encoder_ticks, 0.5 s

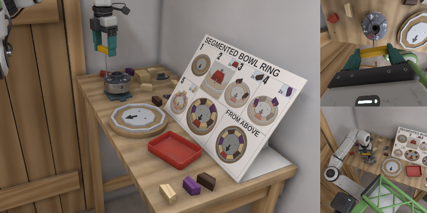R joints -17 97 79 97 -99 -100 150, 713 -252 188, 0 0 -100, -78 -63 0, 75. Torso joints 356. Base. Camera -337 -327 527, 87 -11 -48, -11 -99 4
1854,3156,2951,3152,923,916,3754,75,356,0,0,2048

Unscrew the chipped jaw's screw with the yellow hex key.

1849,3194,2988,3153,892,959,3051,65,356,0,0,2048
